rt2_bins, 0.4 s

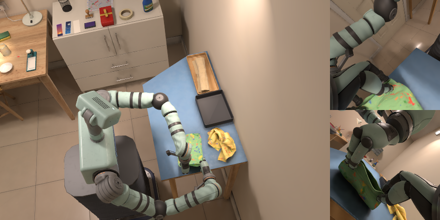R 532 -119 55, 3 60 -80, 4 80 60, 0, tips 13 29 105, 19 41 105, 3 41 106. L 429 -121 57, -1 43 -90, -3 90 43, 0, tips 13 -30 105, 18 -41 105, 3 -39 106. Base. Camera 356 -707 1616, 2 53 -85, 98 -18 -9

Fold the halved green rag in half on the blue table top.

0 129 153 145 91 130 126 255 128 128 128 128 128 128 128 128 128 131 154 147 98 128 125 254 128 128 128 128 128 128 128 128 128 128 128 128
